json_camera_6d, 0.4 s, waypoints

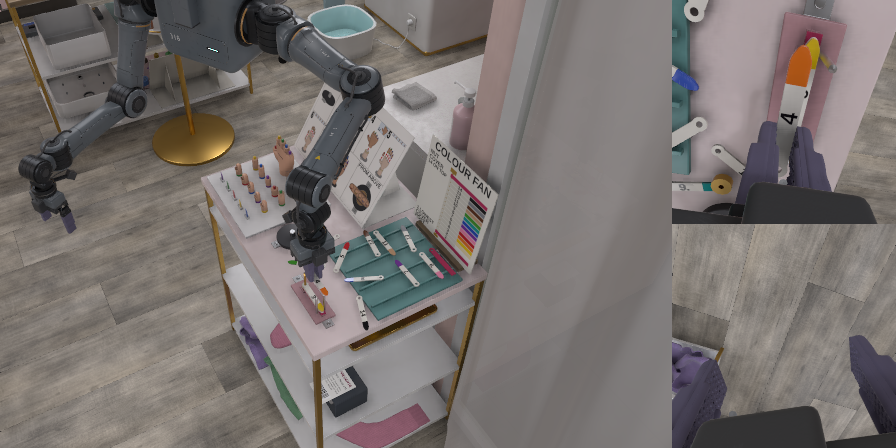R -835 -7 1971, 0 70 71, -86 -36 36, 94. L -55 121 1605, 0 70 72, -87 35 -34, 13. Base. Camera 2097, 0 -70 -71
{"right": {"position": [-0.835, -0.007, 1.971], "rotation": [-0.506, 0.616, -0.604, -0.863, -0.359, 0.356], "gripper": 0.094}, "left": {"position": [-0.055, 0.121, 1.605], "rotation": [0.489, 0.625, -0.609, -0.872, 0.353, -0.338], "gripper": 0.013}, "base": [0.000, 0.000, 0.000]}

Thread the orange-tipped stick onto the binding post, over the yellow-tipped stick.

{"right": {"position": [-0.836, -0.007, 1.971], "rotation": [-0.506, 0.616, -0.604, -0.863, -0.359, 0.356], "gripper": 0.094}, "left": {"position": [-0.065, 0.129, 1.604], "rotation": [0.481, 0.626, -0.614, -0.877, 0.339, -0.341], "gripper": 0.000}, "base": [0.000, 0.000, 0.000]}
